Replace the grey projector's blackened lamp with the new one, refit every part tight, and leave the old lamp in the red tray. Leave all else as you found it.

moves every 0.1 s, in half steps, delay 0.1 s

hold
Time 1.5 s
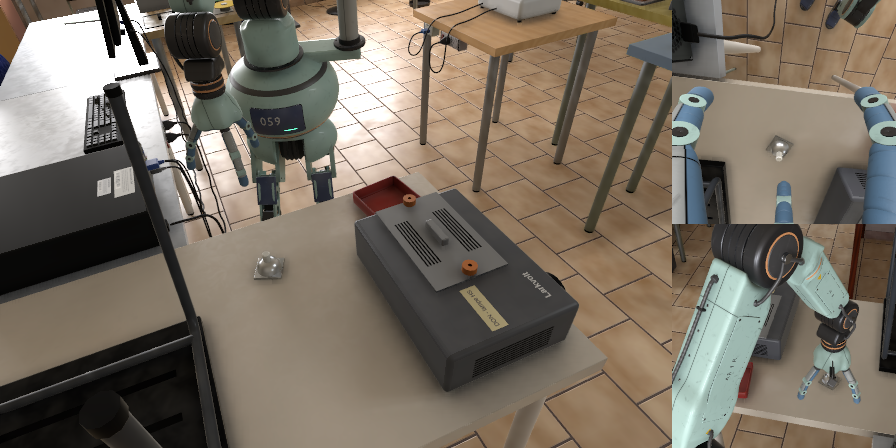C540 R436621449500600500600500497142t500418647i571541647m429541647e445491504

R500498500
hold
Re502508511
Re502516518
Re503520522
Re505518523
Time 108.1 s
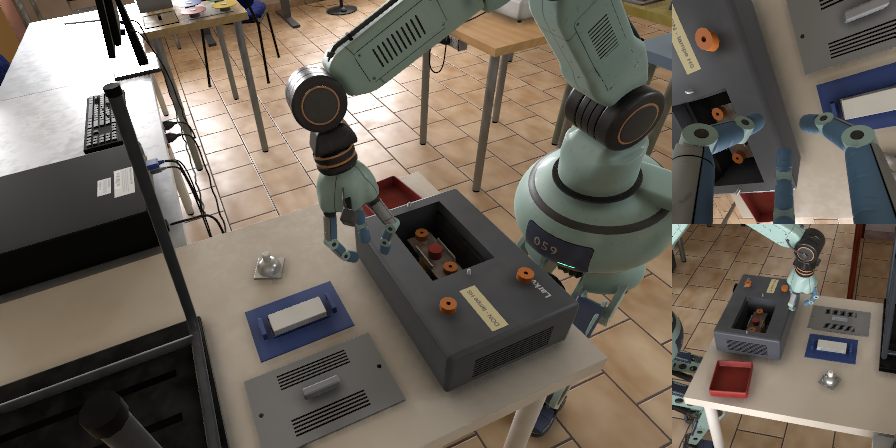C540 R503625384522597490412524542038t500470647i523513647m478513647e567531415

R552500527499462497500t500506498i493496497m507496497
R552500527499462497500t500511497i488493495m512493495
R554500528501460496500t500499500i502501500m498501501
R554500528502460494500t500498502
R550500526501462496500i509505504
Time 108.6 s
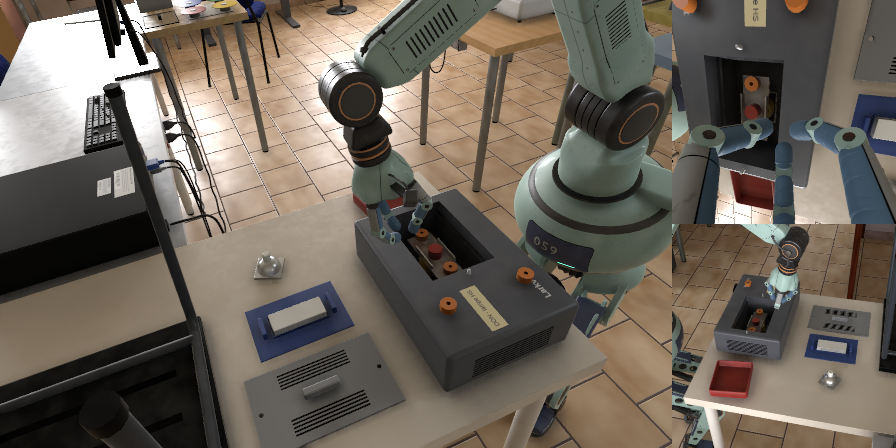C540 R518625392527596499404527506017t500479644i513507643m488507643e575525418

R546502525501466496500t500499501i505503502m495503502
R544506524501468496500
R538510520501470496500
R529514515501478498500
R519522511501484498500
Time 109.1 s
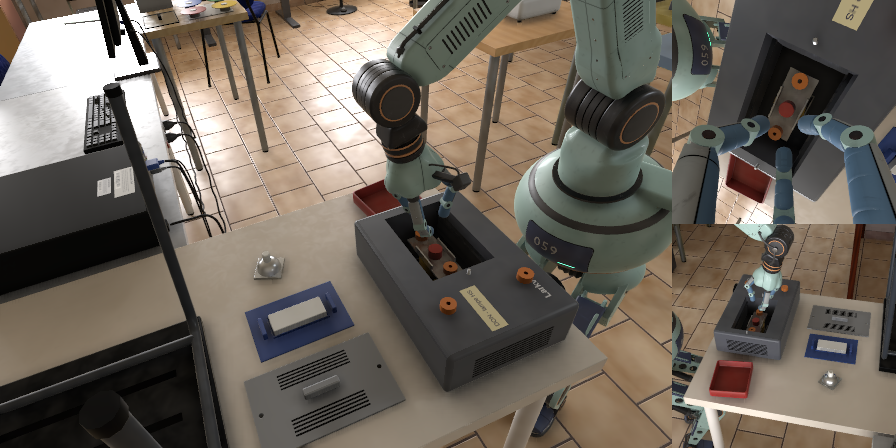C540 R531626399529595508408530475033t500475647i522512647m479512647e583521419

R513532507501490498500
R508538503
R504538501500498500500
R502532501
R500524500
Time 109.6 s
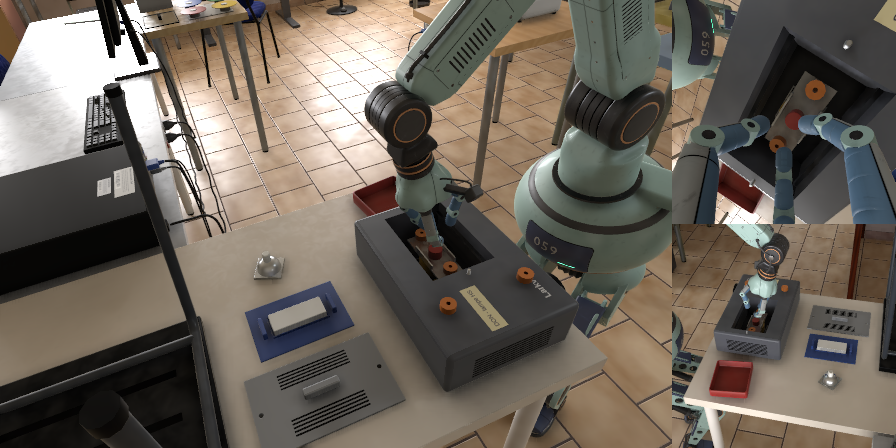C540 R534634401529595511411531467034t500475647i522513647m479512647e581522418

R500518500
R500512500
R500508500
hold
hold
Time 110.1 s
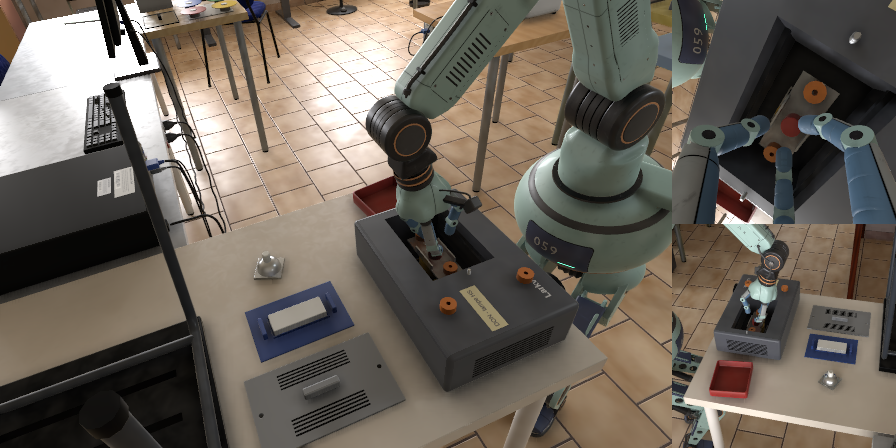C540 R534639401529595511411531467034t500475647i522513647m479512647e579524417

hold
R500510500
R500522500
R500526500
R497524501
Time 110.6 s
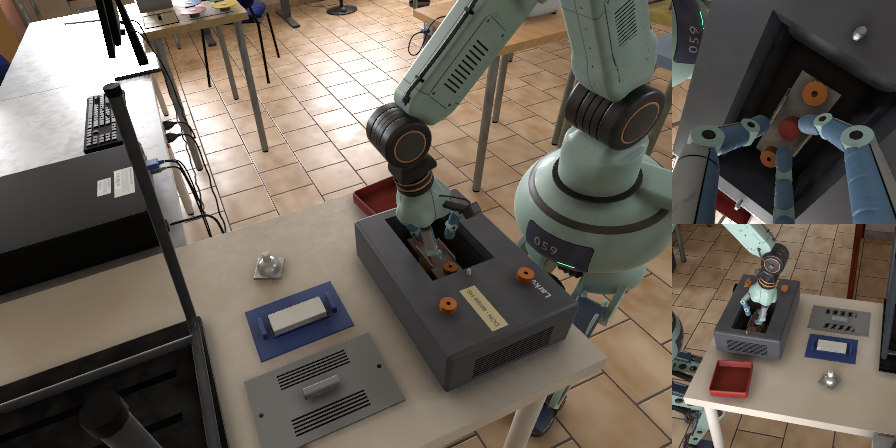C540 R534642401529595511411531467034t500475647i522513647m479512647e578524416

R497522501
R500520500
hold
hold
Rt500505500i496498500m504498500
hold
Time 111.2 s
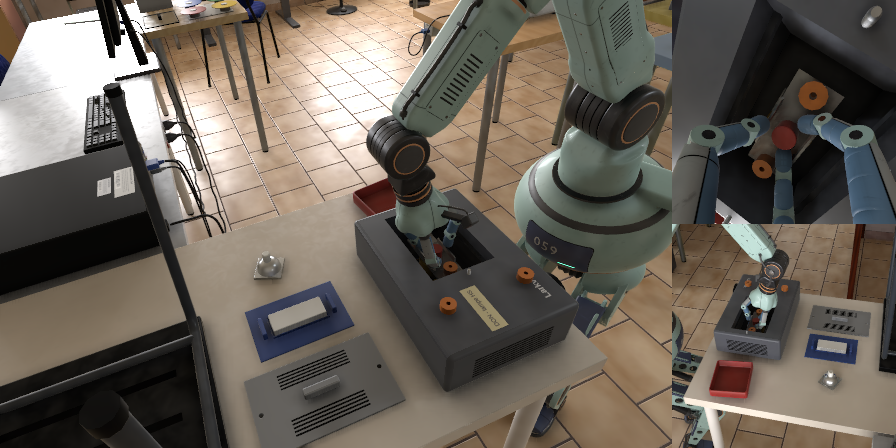C540 R534647401529595511411531467033t500475647i522512646m479512646e575526415

Rt500505500i496498500m504498500
Rt500505500i496498500m504498500
Rt500505500i496498500m504498500
Rt500500499i496498500m501500500
Rt500506497i492496496m508496496
Rt500518490i478488486m522487486
Rt500528484i468482475m533481475
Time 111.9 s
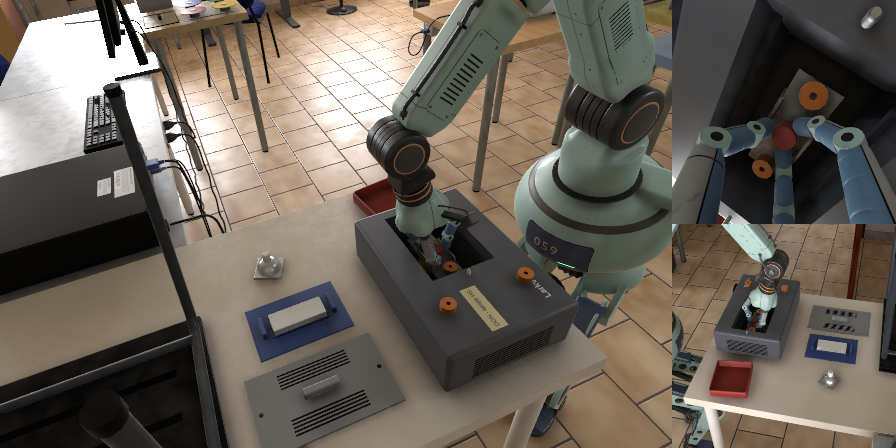C540 R534647401529595511411531467023t500481647i517509647m483510647e575526415

Rt500522488i474485482m527485482
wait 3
R498492499
R498486499
R500488500t500523487i471484479m529483478
Rt500521489i474486482m527484481
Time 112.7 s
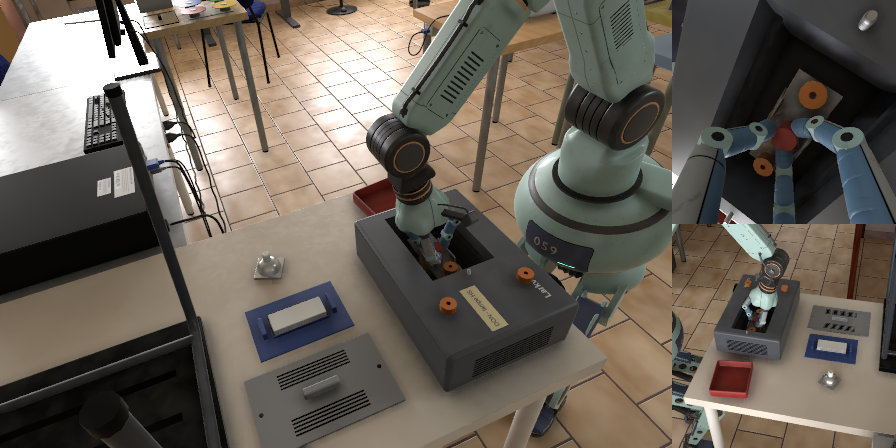C540 R534646401529595511411531467018t500483646i515508646m484509646e575526416

Rt500520489m526484482
hold
R500498500t500518491i477488485m523486485
R500490500t500515493i480490488m520488488
R500478500t500512495i483492491m517489491
R500456500t500511495i485493492m514491492
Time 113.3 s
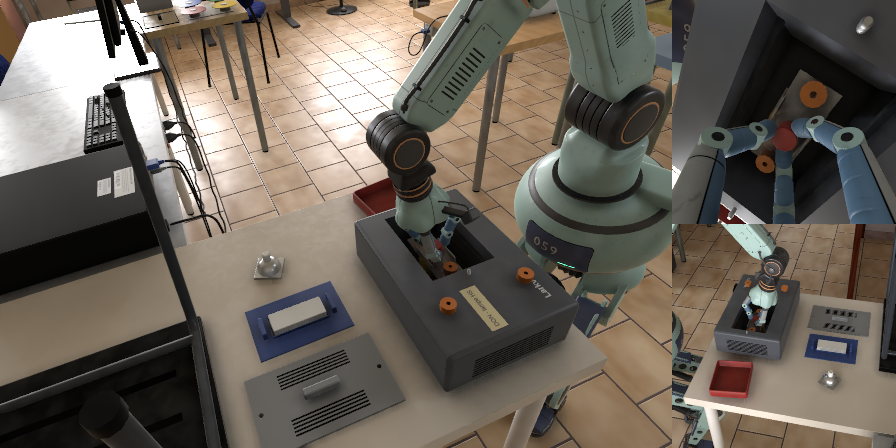C540 R534644401529595511411531467019t500483646i515508646m484509646e576525416

R496440499t500510496i487494494m513492493
R485442495499500502500t500509496i489495494m512493493
R466452488498500506500
R442472477496500511500m513492493
R427490472495500513500m512493494
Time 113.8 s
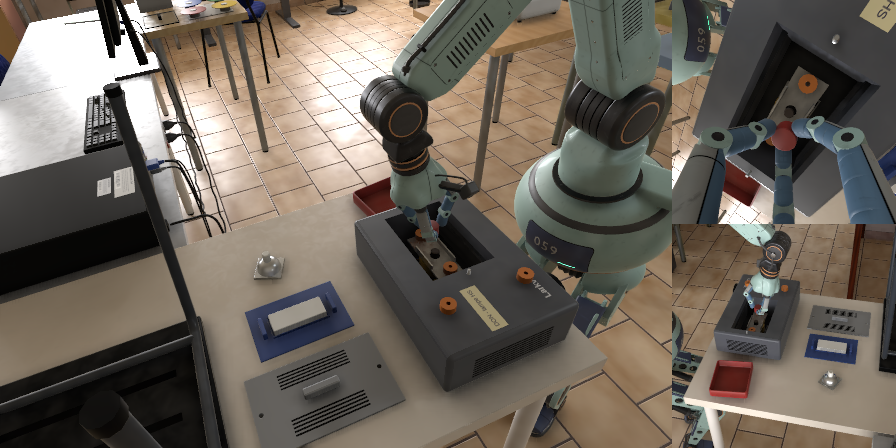C540 R530630400527596510410529466020t500482646i515509646m483509646e582522418

R431502473495500513500m513493494
R444506478496500511500t500510496i487494494m514492493
R467512486t500511495
R485518495499500504500t500510495
R496512499
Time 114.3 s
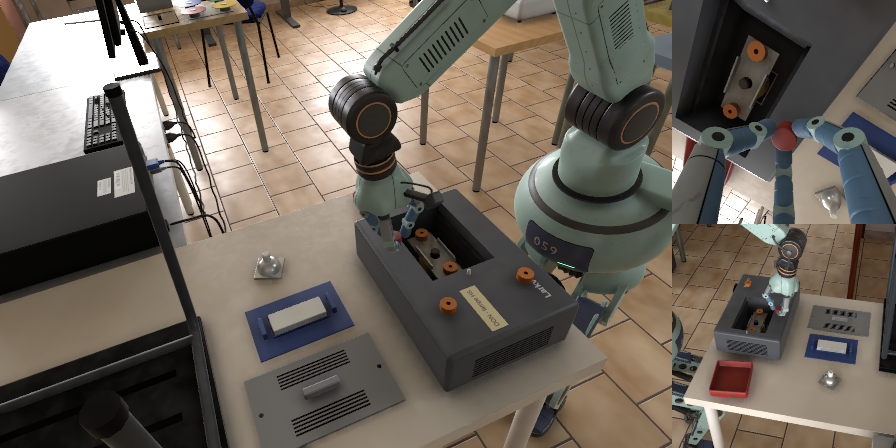C540 R514631393518598507408519466020t500483646i515509646m483509646e574526416

hold
R500500500
hold
hold
R500504500501500496500
R502508501503500492500
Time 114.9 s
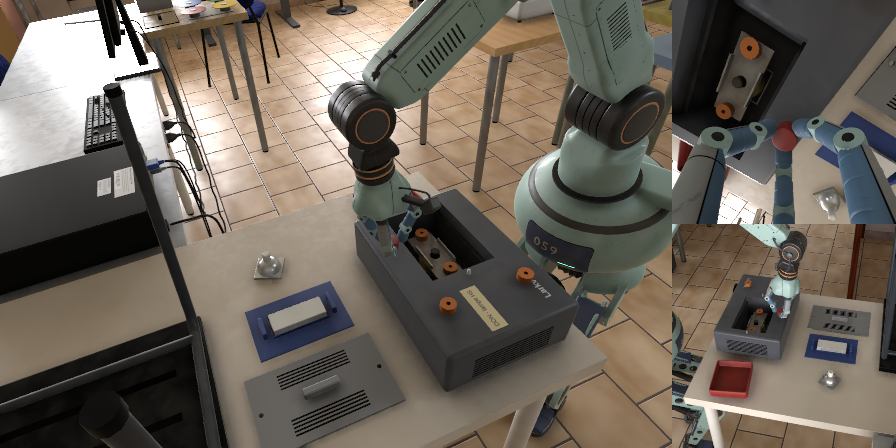C540 R514632393516598507408518466020t500483646i515509646m484509646e574527416

R502512501501500492500
R502512501500500494500
R500512500
R500510500
R500506500
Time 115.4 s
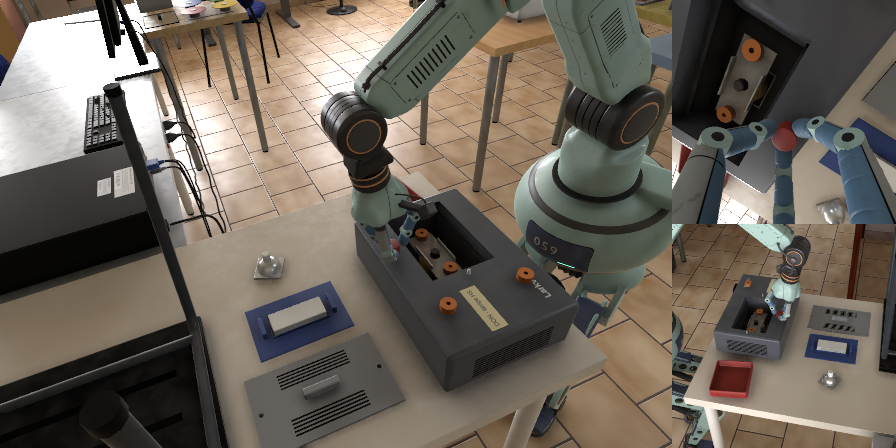C540 R514635393522597508409523466020t500483646i515509646m484509646e571529414

hold
hold
Rt500504498i493496497m507496497
Rt500501500i499500500m501500500
Rt500498500i502501500m498501500
Rt500496500i503502500m496502500
